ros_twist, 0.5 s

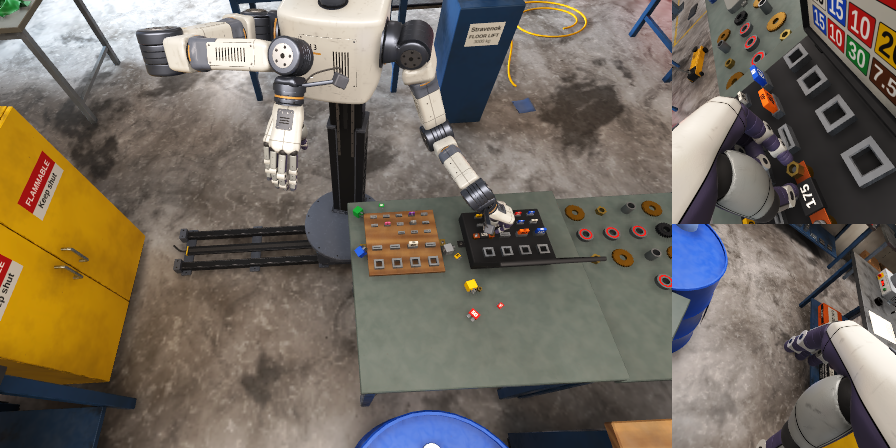R 517 17 1381, 0 0 -100, 100 0 0, 96, tips 15 -12 123, 21 106 124, 4 106 125, -13 107 122, -28 104 102. L 339 574 957, 0 0 -100, 24 -97 0, 8, tips 8 -30 124, 15 -61 126, 6 -44 74, -10 -40 66, -21 -39 60. Base. Camera 1008 240 2019, -48 -14 -86, -22 98 -4

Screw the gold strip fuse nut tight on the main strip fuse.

right_twist: {linear: {x: 0.000, y: 0.000, z: 0.000}, angular: {x: 0.00, y: 0.00, z: 0.00}}
right_gripper: {position: 0.096}
right_thumb: {thumb_x: 0.000, thumb_y: 0.000, thumb_z: 0.000}
right_index: {index_x: 0.000, index_y: 0.000, index_z: 0.000}
right_middle: {middle_x: 0.000, middle_y: 0.000, middle_z: 0.000}
right_ring: {ring_x: 0.000, ring_y: 0.000, ring_z: 0.000}
right_little: {little_x: 0.000, little_y: 0.000, little_z: 0.000}
left_twist: {linear: {x: 0.000, y: -0.001, z: 0.000}, angular: {x: 0.00, y: 0.01, z: -0.40}}
left_gripper: {position: 0.000}
left_thumb: {thumb_x: -0.004, thumb_y: -0.010, thumb_z: 0.000}
left_index: {index_x: 0.000, index_y: -0.002, index_z: -0.001}
left_middle: {middle_x: 0.000, middle_y: 0.000, middle_z: 0.000}
left_ring: {ring_x: 0.000, ring_y: 0.000, ring_z: 0.000}
left_little: {little_x: 0.000, little_y: 0.000, little_z: 0.000}
cmd_vel: {linear: {x: 0.000, y: 0.000}, angular: {z: 0.000}}
